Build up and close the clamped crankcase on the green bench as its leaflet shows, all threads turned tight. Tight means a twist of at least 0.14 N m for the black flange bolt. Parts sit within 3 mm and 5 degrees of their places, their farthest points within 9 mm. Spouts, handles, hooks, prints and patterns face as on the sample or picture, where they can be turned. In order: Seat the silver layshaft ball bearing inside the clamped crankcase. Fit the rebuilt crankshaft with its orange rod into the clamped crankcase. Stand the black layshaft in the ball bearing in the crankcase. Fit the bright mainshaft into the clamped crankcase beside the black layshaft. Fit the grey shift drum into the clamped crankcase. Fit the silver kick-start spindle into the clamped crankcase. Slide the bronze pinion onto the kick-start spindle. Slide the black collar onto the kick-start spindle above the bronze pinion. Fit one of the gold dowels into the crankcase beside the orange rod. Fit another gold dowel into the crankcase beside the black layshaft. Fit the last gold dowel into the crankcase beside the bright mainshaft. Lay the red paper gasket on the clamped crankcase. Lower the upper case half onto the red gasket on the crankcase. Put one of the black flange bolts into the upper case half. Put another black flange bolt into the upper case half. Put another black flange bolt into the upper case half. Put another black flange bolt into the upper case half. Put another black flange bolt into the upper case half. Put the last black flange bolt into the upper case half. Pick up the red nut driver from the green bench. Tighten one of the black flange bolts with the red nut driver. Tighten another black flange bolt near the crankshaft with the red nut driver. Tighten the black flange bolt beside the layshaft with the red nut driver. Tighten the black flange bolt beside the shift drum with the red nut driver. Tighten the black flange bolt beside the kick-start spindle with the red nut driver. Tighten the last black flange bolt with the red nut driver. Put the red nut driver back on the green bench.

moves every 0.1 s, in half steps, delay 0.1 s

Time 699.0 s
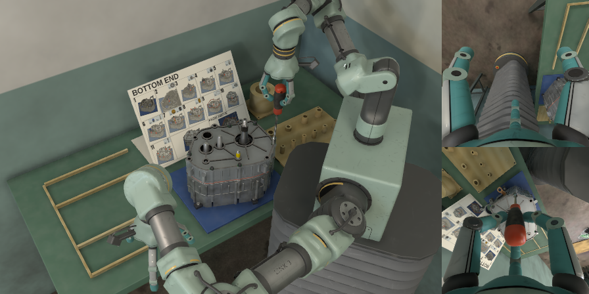C545 R540731537500600500451500413029t500476647i520512646m482510646e574684598 L463745413500600500414500552142t500582646i571459647m429459647e498703354

Rm498501500
Rt500501500i501501500m498502500
R502492501t500500501i502501501m497502501
R504482501
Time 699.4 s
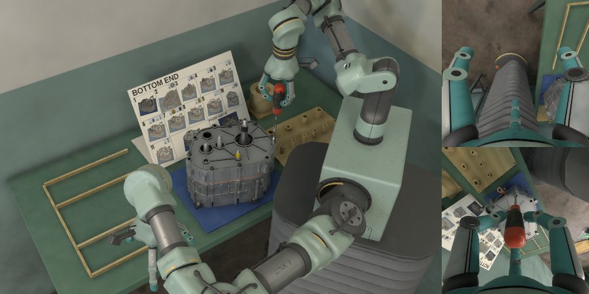C545 R540731537500600500451500413034t500474646i521513646m479512646e574684598 L463745413500600500414500552142t500582646i571459647m429459647e498703354

R504474501m498501501
R504470499
R503472499i501500500
hold
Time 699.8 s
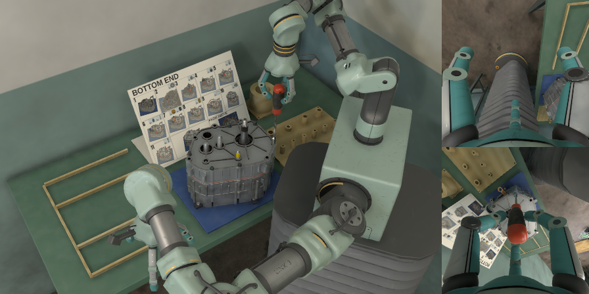C545 R540728538500600500451500413037t500474647i522513647m477513646e575683597 L463745413500600500414500552142t500582646i571459647m429459647e498703354

R502488501
hold
hold
hold
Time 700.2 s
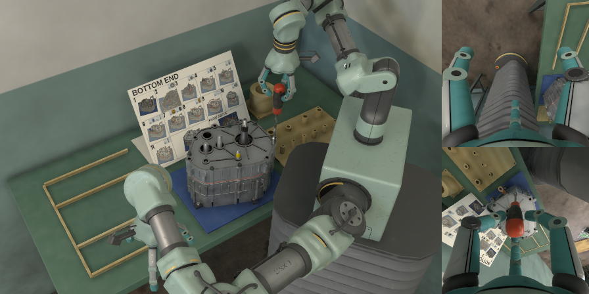C545 R540726537500600500451500413037t500474647i523513647m477513647e575682597 L463745413500600500414500552142t500582646i571459647m429459647e498703354

Rt500505500i497498500m503498500
Rt500506500i491495500m504497500
Rt500506500i496498500m504497500
Rm504497500
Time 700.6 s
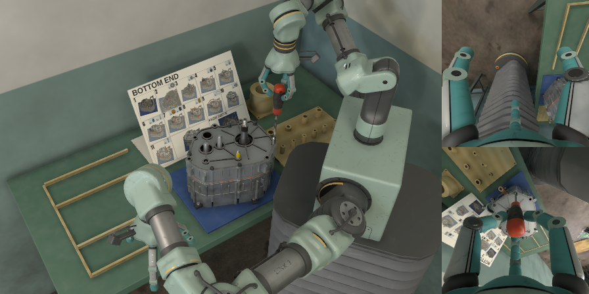C545 R540726538500600500451500413031t500477647i521512647m479512647e575682597 L463745413500600500414500552142t500582646i571459647m429459647e498703354

Rt500504498i497498498m504498498
Rt500507497i491494496m508496496
Rt500505498i493495497m506497497
hold
Rt500505498i494496497
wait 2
R503488499
R504478501
